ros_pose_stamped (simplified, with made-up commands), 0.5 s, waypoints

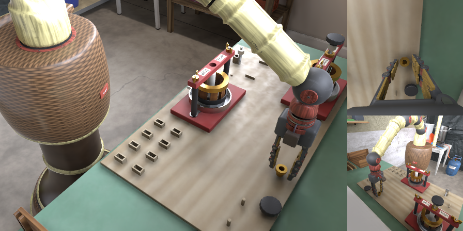R 807 -162 811, 1 0 -100, 94 -33 0, 43. Camera 663 -780 1530, -19 70 -69, 96 26 0
pose: {position: {x: 0.8072, y: -0.1620, z: 0.8108}, orientation: {x: 0.817, y: 0.577, z: 0.002, w: 0.001}}
gripper: {position: 0.0429}

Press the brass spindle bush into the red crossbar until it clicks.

pose: {position: {x: 0.8065, y: -0.1618, z: 0.8101}, orientation: {x: 0.817, y: 0.577, z: 0.001, w: 0.000}}
gripper: {position: 0.0199}
